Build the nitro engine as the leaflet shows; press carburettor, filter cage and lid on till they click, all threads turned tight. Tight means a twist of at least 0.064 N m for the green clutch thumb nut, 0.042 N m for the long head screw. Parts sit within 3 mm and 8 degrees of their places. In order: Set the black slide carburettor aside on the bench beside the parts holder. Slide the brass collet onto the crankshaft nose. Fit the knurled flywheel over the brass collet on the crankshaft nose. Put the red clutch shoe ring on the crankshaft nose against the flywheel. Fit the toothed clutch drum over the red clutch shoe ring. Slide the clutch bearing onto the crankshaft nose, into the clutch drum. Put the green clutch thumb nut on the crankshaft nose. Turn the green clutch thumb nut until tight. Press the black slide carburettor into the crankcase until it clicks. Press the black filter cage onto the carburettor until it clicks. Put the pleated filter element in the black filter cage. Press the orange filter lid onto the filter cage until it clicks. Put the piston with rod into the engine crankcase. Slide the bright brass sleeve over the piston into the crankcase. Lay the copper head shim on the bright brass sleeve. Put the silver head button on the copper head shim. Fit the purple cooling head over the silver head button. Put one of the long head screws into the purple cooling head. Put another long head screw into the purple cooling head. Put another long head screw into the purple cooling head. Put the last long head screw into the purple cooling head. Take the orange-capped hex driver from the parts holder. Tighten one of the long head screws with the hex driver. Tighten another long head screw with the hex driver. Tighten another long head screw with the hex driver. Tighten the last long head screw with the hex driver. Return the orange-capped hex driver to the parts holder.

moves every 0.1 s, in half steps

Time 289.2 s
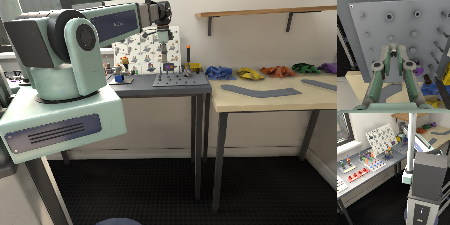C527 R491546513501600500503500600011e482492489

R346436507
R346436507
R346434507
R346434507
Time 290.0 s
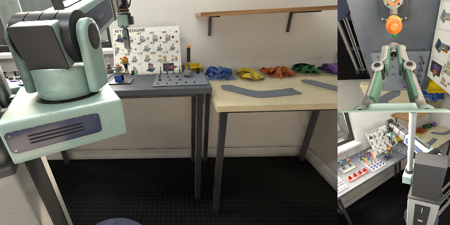C527 R444527515501600500503500600011e442476491

R404536504
R432576504
R456598502
R474598500
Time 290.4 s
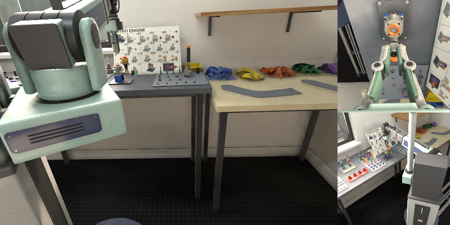C527 R431535516500600500503500600011e432483491

R486578499
R494552501
R496528500
R498512500
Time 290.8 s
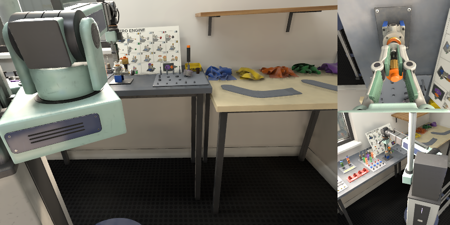C527 R429545516500600500503500600011e431491491

hold
hold
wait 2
R500504500
R500508500
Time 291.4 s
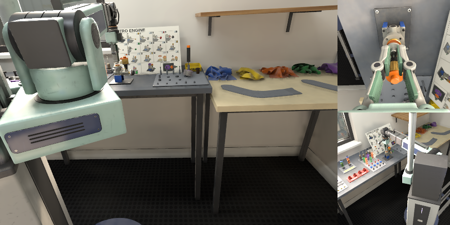C527 R429545516500600500503500600011e431492491

R500512500
R500514500
R500514500
R500514500
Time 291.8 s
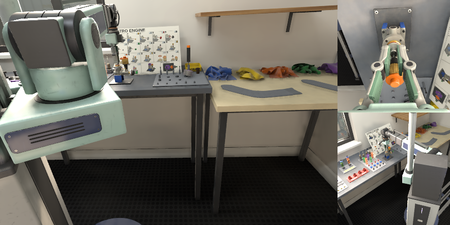C527 R429547516500600500503500600011e431493491

hold
R500506500
hold
hold
R500500500
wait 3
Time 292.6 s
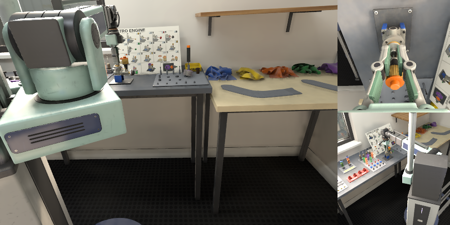C527 R429548516500600500503500600011e431494491

R500500500500500500512
hold
hold
hold
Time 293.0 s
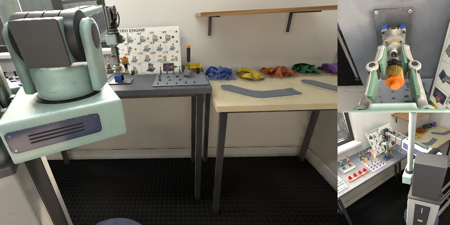C527 R429548516500600500503500600023e431494491

R500498500
R500492500
R502478500500498500500
R504456500500496500500
R510432501502492500500
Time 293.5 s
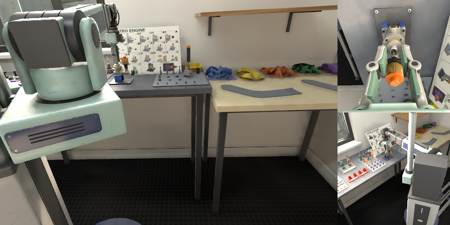C527 R430546516500600500502500600023e431492491

R522414504502484500500
R543412506504478498540
R571432510504472498500
R599464511504468498500
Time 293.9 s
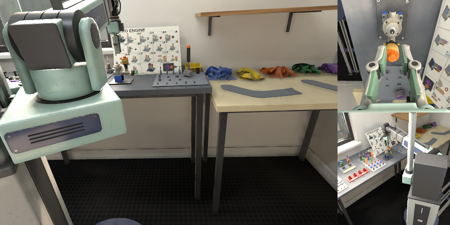C527 R435533517501600502493498600024e435481491

R624500515504466498500
R640526518504464496500
R648542519506464495500
R652546521506466495500
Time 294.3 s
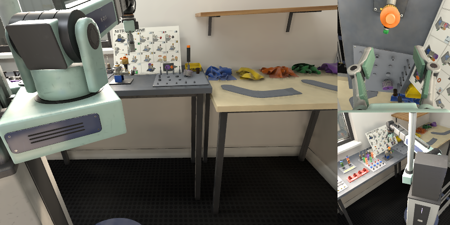C527 R452533519501600504477497597063e451482492

R654548521506466495500
R654550521504466496500
R654550519503464494500
R654550519505464494500
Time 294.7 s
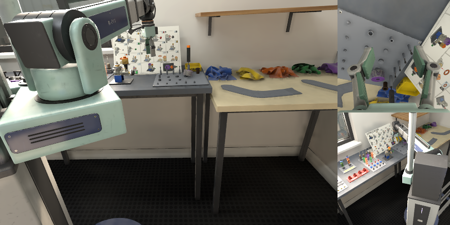C527 R478542522502600507457495590063e471489495

R654548519505464494500
R654548519505466494500
R656550521503466494500
R652550519503466494500
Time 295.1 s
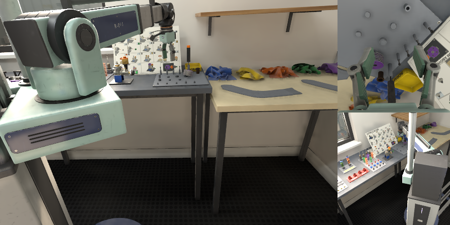C527 R502549525503599510441494580063e490495497

R644550518503468494500
R628548515503470494500
R599548509503478494500
R567546504502484496500
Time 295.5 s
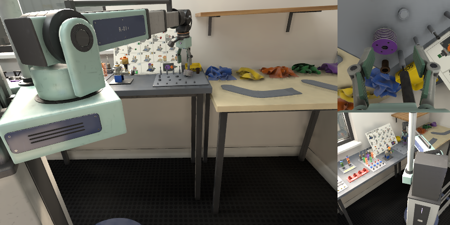C527 R521556528504599512429494570063e508502499

R534538499
R514528497
R504516498
hold
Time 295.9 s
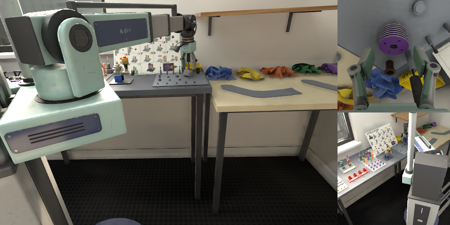C527 R527562528504599513426495567063e512506499

hold
hold
R498508498502500500500
R496514498504500498500
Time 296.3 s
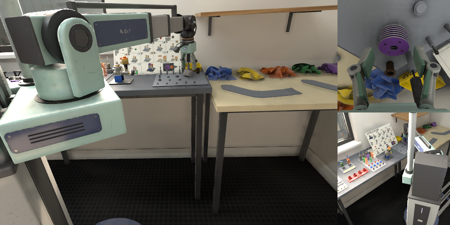C527 R527563528504599513426495567063e512506499

R494524497506500497500
R494530495506500497500
R494528495
R496520496
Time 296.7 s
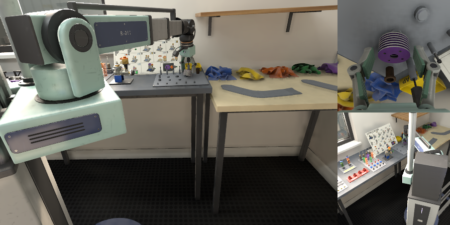C527 R526567527506599516426494567063e510510496

hold
R498506500502500500460
R500502500500500500460
R500502500500500500460
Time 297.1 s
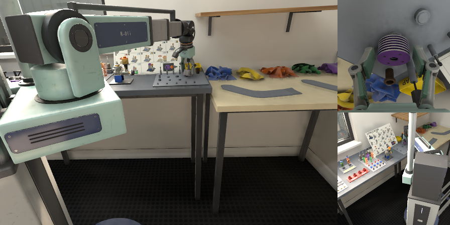C527 R526568527506598517426493566054e510511496

R500500500500500500460
R500500500500500500490
R500500500500500500490
R500500500500500500490
R498496500
R492488501500502500500
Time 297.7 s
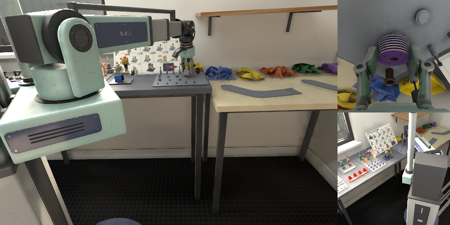C527 R526568527506598516426493566051e510511496

R474474498500508498500
R449460496500514496500
R415446491497524494500
R387434488497530492500
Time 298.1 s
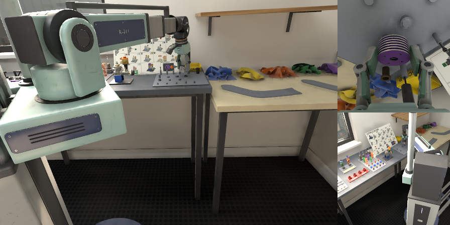C527 R517562526509598515431495572051e503507495

R366428485497536492500
R358424484497538492500
R354424483497538492500
R354422483497538492500
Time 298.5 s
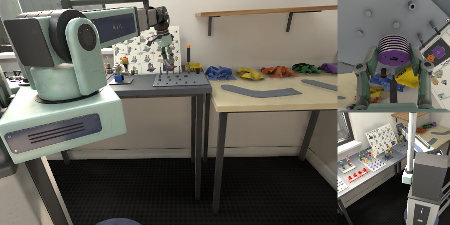C527 R496550524516598511447499585051e481498494

R352422483497540492500
R352422483497540492500
R352422483499540490500
R354424483499540490500
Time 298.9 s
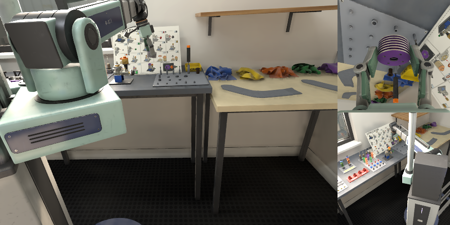C527 R473538521523597506466502594051e459488494

R354422483501538488500
R354422483501538488500
R352424483501538488500
R354426485501540490500
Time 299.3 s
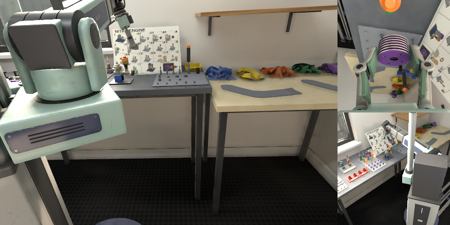C527 R450526519530595501485504599051e437479494

R364448486503540488500
R380476486503538488500
R407526488503538488500
R433568492503536488500
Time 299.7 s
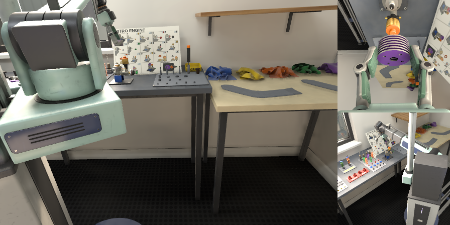C527 R432524517536593496506502600051e417475495

R459594495503530490500
R476598496503524492500
R488578497
R494552499502508498500
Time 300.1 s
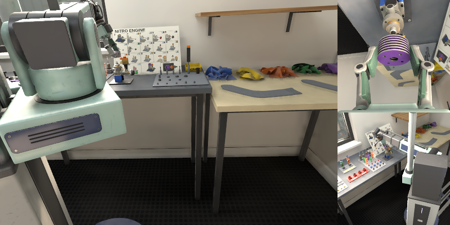C527 R428538516540591492519500598051e411488496

R498528500
hold
hold
hold
hold
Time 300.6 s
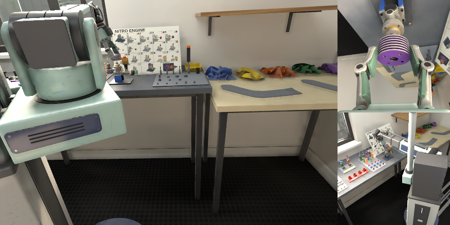C527 R428540516540591492520500598051e411491496

hold
R500504500
R500508500
R500512500
R500514500
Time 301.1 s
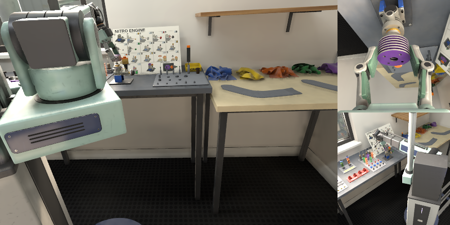C527 R428542516540591492520500598051e411492496

R500514498
R500514500
R500514500
R498514500
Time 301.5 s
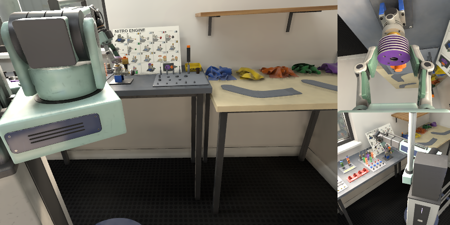C527 R428544516540591492520500598051e411494496

R498514500
R498514500
R500510500
hold
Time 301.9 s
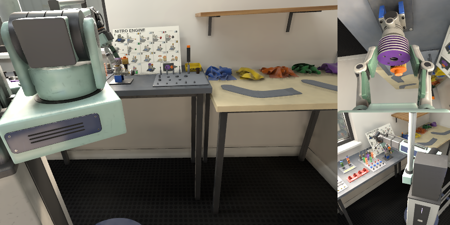C527 R428546516540591492520500598051e410496496

hold
R500502500500500500511
hold
hold
hold
